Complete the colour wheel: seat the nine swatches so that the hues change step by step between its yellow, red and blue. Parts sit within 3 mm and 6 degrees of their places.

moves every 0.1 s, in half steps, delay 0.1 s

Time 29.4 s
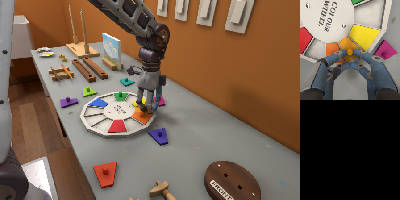C532 R504590385501600500544500590013t518486647i518515647m482508644r482492644e446481327

R514468520500504500500t500494500m500511502r500490502
R528478541500510500500m500509502r500491502
R546496566500518500500
R558510581500522500500m500503501r500496501
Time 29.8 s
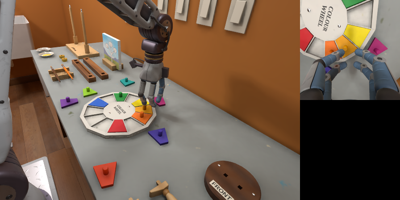C532 R507584389501600500547500588025t518479647i518520647m482518646r482483646e447482328

R554516574501520502500
R538512554503516501500
R520506529m500501500
hold
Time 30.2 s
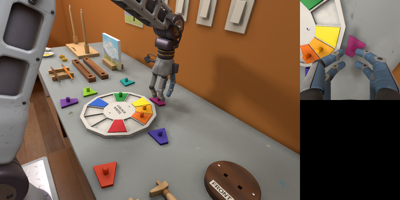C532 R517586403500600500559500581026t518479647i518521647m482520647r482479647e457489340

hold
hold
R500516500
R502530499
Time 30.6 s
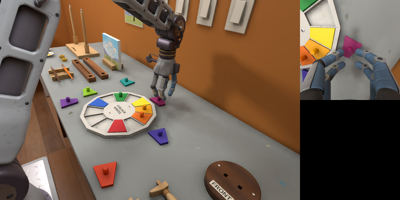C532 R518586404500600501560500580026t518479647i518521647m482521647r482479647e458489340

R502530499
R499518498
R500510500
R500504500
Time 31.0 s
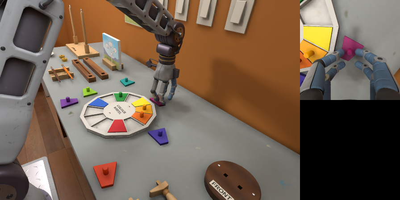C532 R518592404500600501560499580026t518479647i518521647m482521647r482479647e459490342

hold
hold
Rt500504500i500496500m500496500r500504500
Rt500507500i500494500m500493500r500507500
Rt500505500m500495500r500505500
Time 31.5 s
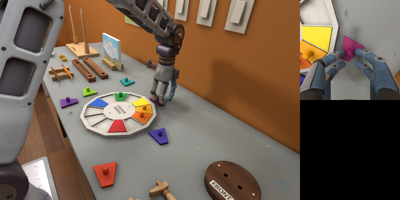C532 R518592404500600501560499580024t518480647i518520647m482520647r482480647e459490342

Rt500506500i500494500m500495500r500505500
Rt500503500i500497500
Rt500505499i500493498m500493498r500507498
Rt500509496i500486494m500487495r500513495
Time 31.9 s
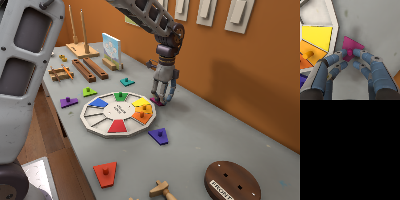C532 R518592404500600501560499580012t518487647i518514647m482514647r482486647e459490342

Rt500513493i500480490m500482491r500518491
R500494500
R500482500t500514494i500480491m500487494r500513494
R495468498500494500500
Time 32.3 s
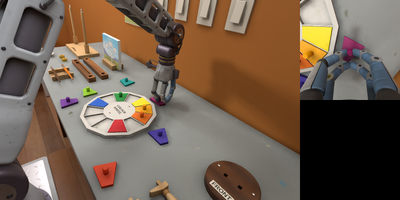C532 R518592404500600501560499580008t518488646i518512646m482506643r482494643e459490342

R488454492500482500500
R476454481498464501500
R463462471496444501500
R452480463496428501500
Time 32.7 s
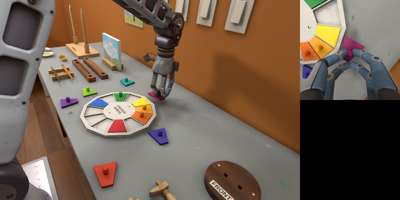C532 R516583402500600500548500587008t518488646i518513646m482506644r482494644e455487338

R445490461497420503500
R439498459496416506500
R438500460496414506500
R437500458498416505500
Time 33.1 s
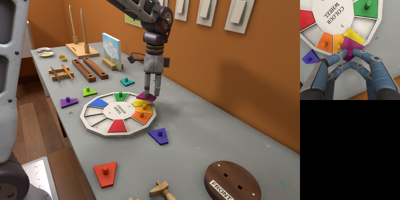C532 R505581394499600497495503600008t518488646i518513646m482506644r482494644e447483331

R435502458498416505500
R432502457497416508500
R432500455497414508500
R429500454497414510500
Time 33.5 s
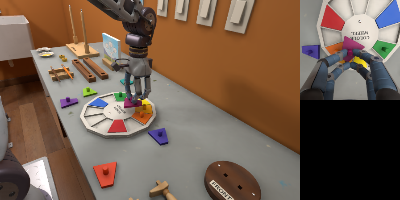C532 R491581385498600494438503579008t518488646i518513646m482506644r482494644e438479323

R428504452499416509500
R428512452500418511500
R433518453499422509500
R444522459499434509500
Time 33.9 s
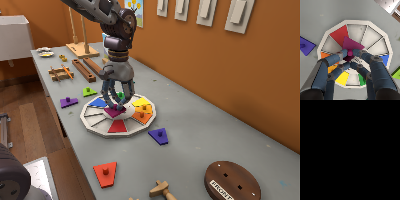C532 R476582375496600492404499529008t518488646i518513646m482506644r482494644e429476313

R458518469498454507500
R476512481498472505500
hold
R498502501
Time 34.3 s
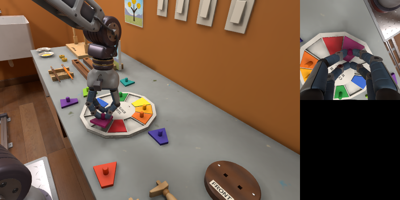C532 R467586369495599489400495493008t518488646i518513646m482506644r482494644e425476307

hold
R500500500
R500504500
R501512502
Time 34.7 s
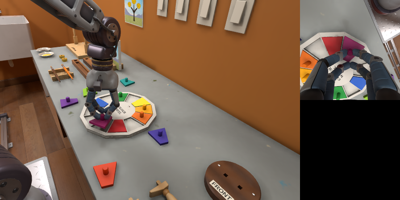C532 R466586369495599489401494492008t518488646i518513646m482506644r482494644e425476308

R501516504
R501514502
R501508502502500499500
R501504504504500499500
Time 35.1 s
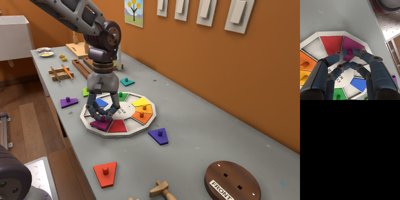C532 R467589369495599489400494492008t518488646i518513646m482506644r482494644e426476309

R501504504507500497500
R500504500511500496500
R499504496512500493500
R498504494512500493500
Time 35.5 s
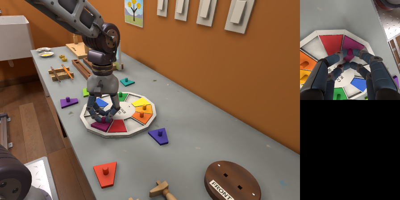C532 R467590369497600494400496492008t518488646i518513646m482506644r482494644e425476307

R499504496509500496500
R499500498506500498500
hold
hold
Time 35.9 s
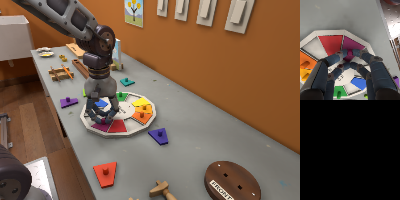C532 R467590369500600500400500492008t518488646i518513646m482506644r482494644e422476303

hold
R500502500t500507497i500489496m500494497r500506497
Rt500501500i500499500m500499500r500501500
Rt500499500i500501500m500501500r500499500
R500500500
R500498500t500499500i500500499m500501500r500499500
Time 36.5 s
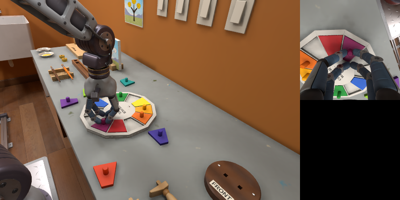C532 R467591369500600500400501492012t518487647i518515647m482507644r482493644e422476303

R500492500t500499500i500501500
R500480496500502500500t500495500i500505500m500505500r500495500
R505470485500508500500t500492500i500507500m500510501r500490501
R515468454500526500500t500494500i500505500m500511502r500489502
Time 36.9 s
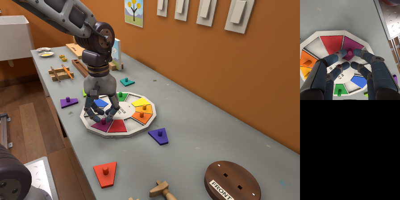C532 R467588368500600500400501493018t518483647i518517647m482510644r482490644e422476302

R525476420500544500500
R537486388500560500500m500505501r500495501
R542498369500570500500
R542508362500572500500
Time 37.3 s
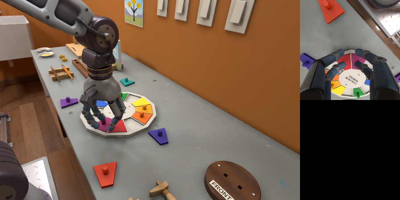C532 R473583350500600501404500527026t518479647i518521647m482519646r482481646e413476294

R537514371498568501500
R528516399498554501500
R519512431497536499500r500499500
R511508466497518499500
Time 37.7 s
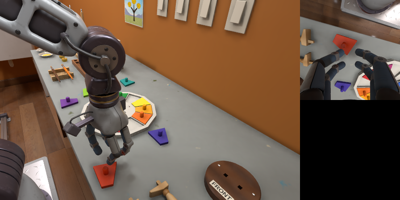C532 R480586326500600502424499565026t518479647i518521647m482520646r482480646e403478295

R504504488
hold
hold
R501516497
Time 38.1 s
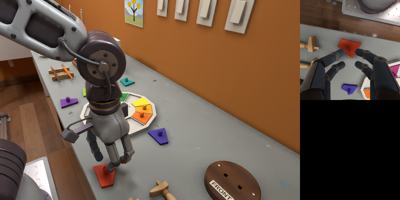C532 R480587323500600501427499569026t518479647i518521647m482520646r482479646e402478296

R501530497497500499500
R501530497
R500520500
hold
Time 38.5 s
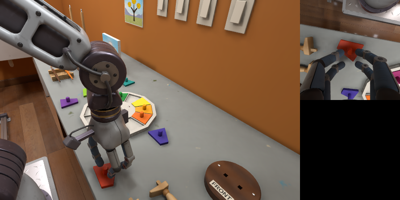C532 R481592323501600500427501569026t518479647i518521647m482520646r482479646e405477297

hold
hold
Rt500504500i500497500m500497500r500503500
Rt500507500i500493500m500494500r500506500
Rt500505500m500491500r500509500
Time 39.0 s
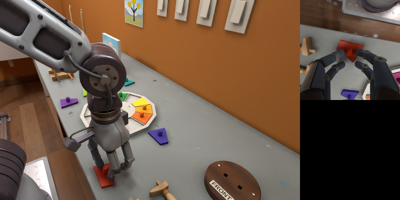C532 R481592323501600500427501569025t518480647i518520647m482520646r482479646e406477297

Rt500505500i500495500m500496500r500504500
Rt500505500i500495500m500495500r500505500
Rt500502499i500497499m500498499r500503499
Rt500506497i500489496m500490496r500510496
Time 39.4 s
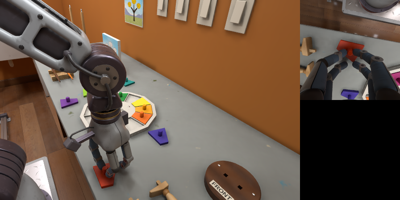C532 R481592323501600500427501569012t518486647i518514647m482513646r482486646e406477297

Rt500511495i500482492m500485493r500515493
Rt500513494i500481491m500484493r500516493
Rt500514494i500481491m500487494
R500496500
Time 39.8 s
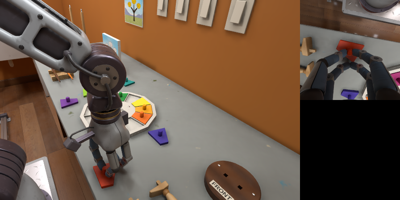C532 R481592323501600500427501569009t518487646i518512646m482505643r482494643e406477297

R500486500
R503474501500506500500
R505464507500518500500
R508466516500536500500
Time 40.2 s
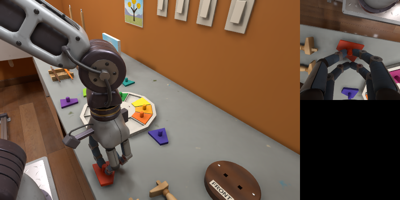C532 R481590323501600500428501570008t518488646i518512646m482505643r482494644e404477297

R514478525499554498500
R518490530497570497500
R517498532497578497500
R515500535499582496500
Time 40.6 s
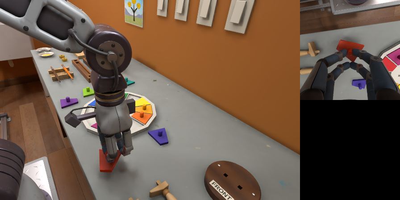C532 R483584328502600499457502590008t518488646i518512646m482505643r482494644e406477296

R513500536500582496500
R513500534500582496500
R510498532500582496500
R508500533500584496500
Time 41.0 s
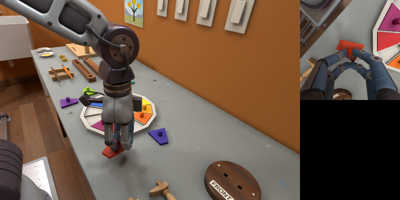C532 R486584335503600496515503599008t518488646i518512646m482505643r482494644e412476297

R507498536502584493500
R505500536502582493500
R503500537502582493500
R502500540502582493500
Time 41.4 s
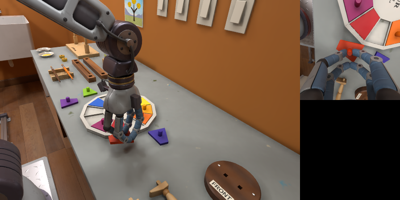C532 R488584342505600495568501573008t518488646i518512646m482505643r482494644e416476299

R500500540502582493500
R500500540502584493500
R501500542503584492500
R500502545503580490500
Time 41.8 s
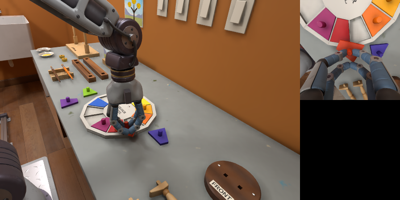C532 R488584350506600493597496523008t518488646i518512646m482505643r482494644e421476302

R500504545503576490500
R499508537502564493500
R500508528502546495500
R500506517503528497500
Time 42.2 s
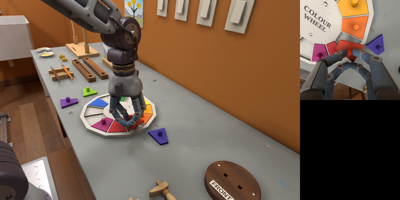C532 R488585359507599491595490470008t518488646i518512646m482505643r482494644e426476307

hold
hold
R500500500500500500500
hold
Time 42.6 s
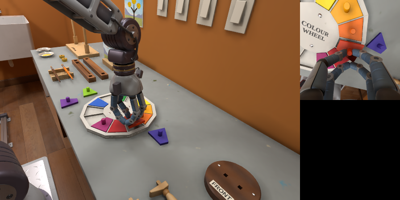C532 R488586362508599491590489458008t518488646i518512646m482505643r482494644e427476308

hold
R500506500500502500500
R498512501
R499514503499502503500
R499510503
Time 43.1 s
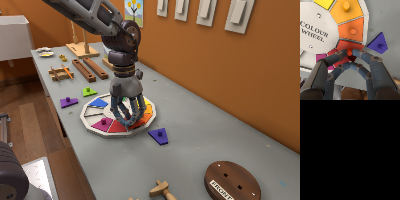C532 R488587362507599491590489457008t518488646i518512646m482505643r482494644e428476309

R497506503501500502500
R497504503505500502500
R498506501508500505500
R501506497512500508500
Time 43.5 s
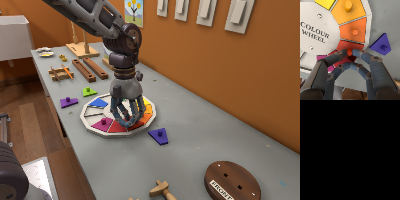C532 R487589362505600492590492457008t518488646i518512646m482505643r482494644e429476310

R503506497512500508500
R503506497511500507500
R501504497
R502502499
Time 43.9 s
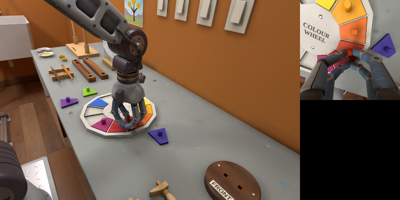C532 R488590362500600500590500456008t518488646i518512646m482505643r482494644e429476309

hold
R500500500
hold
hold
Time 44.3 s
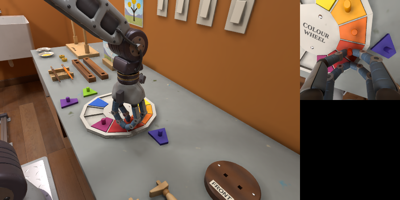C532 R488590362500600500590500456008t518488646i518512646m482505643r482494644e429476309

R500502500t500507497i500490496m500494497r500506497
Rt500501500i500499500m500499500r500501500
Rt500499500i500501500m500501500r500499500
hold
R500496500t500499500i500501500m500501500r500499500
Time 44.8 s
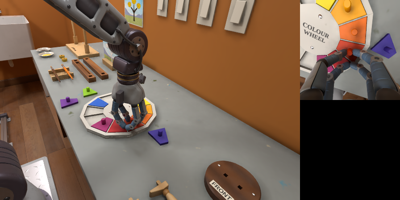C532 R488590362500600500590500456012t518486647i518514647m482507644r482493644e429476309

R500490500r500499500
R504476499t500495499i500505499m500505500r500495500
R512464493500504500500t500493500i500506500m500510502r500490502
R534462483500512500500m500511502r500490502
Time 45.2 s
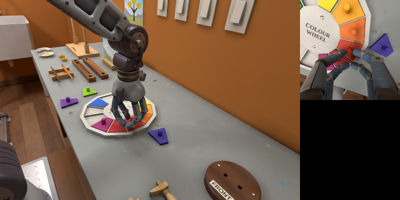C532 R488587361500600500590500456017t518483646i518516646m482509644r482490644e428476308

R558472472500518500500t500498501m500509502r500492502
R578494464500522500500
R584516462500524500500i500501500
R569526467499520498500m500502500r500498500
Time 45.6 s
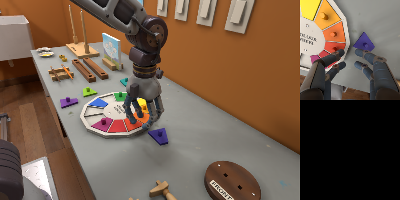C532 R501583355500600501583501444025t518479647i518520647m482519646r482481646e430476308

R546520476499514498500
R524510489499508498500
R509504496
hold
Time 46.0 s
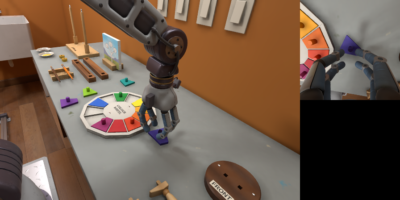C532 R510587351500600501578500437025t518480647i518521647m482521646r482479646e438477311

hold
R498514501
R500528500
R500530500
R499522498
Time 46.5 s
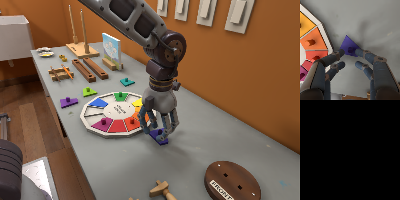C532 R510590351501600501578500437025t518480647i518521647m482521646r482479646e439477312

hold
hold
hold
Rt500504499i500497500m500497500r500503500
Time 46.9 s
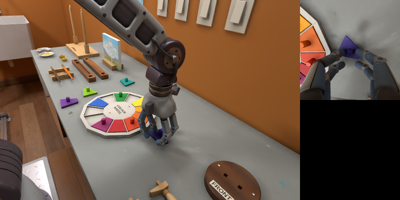C532 R510592351501600501578500437025t518480647i518521647m482521646r482479646e440478313

Rt500506499i500493500m500494500r500506500
Rt500505500i500490500m500491500r500509500
Rt500504500i500495500m500496500r500504500
Rt500504500i500495500m500496500r500505500
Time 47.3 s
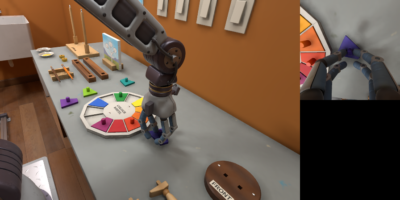C532 R510592351501600501578500437013t518485646i518514647m482515646r482485646e440478313

Rt500502499i500496498m500497499r500503499
Rt500506497i500488495m500490496r500510496
Rt500511495i500481492m500484493r500516493
R500494500t500513494i500481491m500485492r500515492
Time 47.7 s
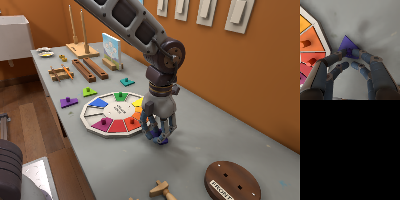C532 R510592351501600501578500437010t518486646i518512646m482508644r482492644e440478313

R500484500t500514494i500481491m500488494r500512494
R491468505500494500500t500512495i500484493m500491496r500509496
R477454513499482503500t500507497i500490496m500497499r500503499
R449452524500466504500t500506498i500492497m500499500r500501500
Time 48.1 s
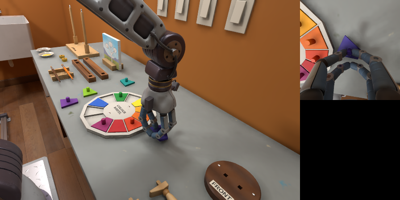C532 R509588352501600501580500439009t518487646i518511646m482506643r482494643e438477312

R422464536500448506500
R403478548502432506500
R392492554503424507500t500508497i500490496m500496498r500504498
R387500558504422509500t500510496i500488495m500494497r500506497
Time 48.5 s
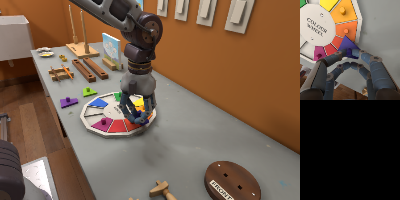C532 R492581360497600500597503476009t518486646i518512646m482507644r482493644e429476308

R386506560504420509500t500511496i500486494m500492497r500508497
R390512561505422509500t500512495i500484493m500491496r500509496
R394520559506426511500t500513495i500482492m500489495r500511495
R410522551505438509500t500513494i500481491m500488494r500512494
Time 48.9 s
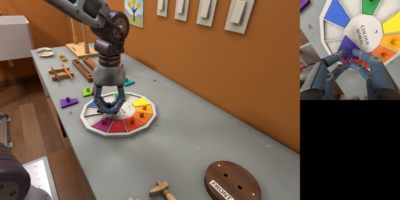C532 R468582372492600499595508531009t518487646i518511646m482506644r482494644e424476305

R435520537505456507500
R461514521504474505500
R485508510t500511495i500484493m500491496r500509496
Rt500507498i500489496m500497499r500503499
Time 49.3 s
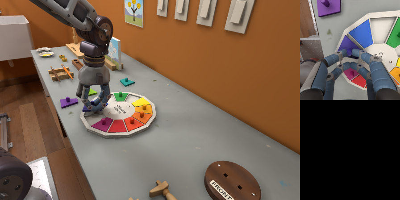C532 R456586379489599499582510557008t518487646i518512646m482506643r482494644e425476308

Rt500505498i500491497m500499500r500501500
R500500500
R500504500r500502499
R501510502
